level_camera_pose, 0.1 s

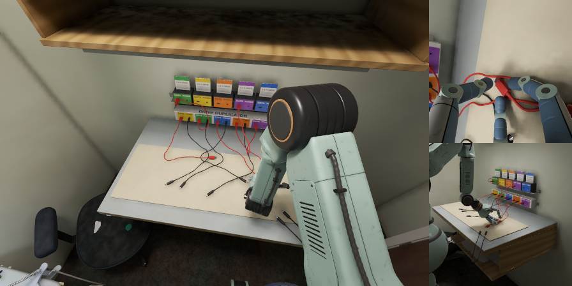R 216 704 395, 30 64 71, -37 76 -53, 26, tips 0 -21 147, 18 11 147, -18 10 146. Base. Head 8 50. Camera 1554, 0 77 64, 100 0 0
R554676349530564571463576447026t500500500i500500500m500500500 B500500500 E500500

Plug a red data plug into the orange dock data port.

R556676348533564569461576448026
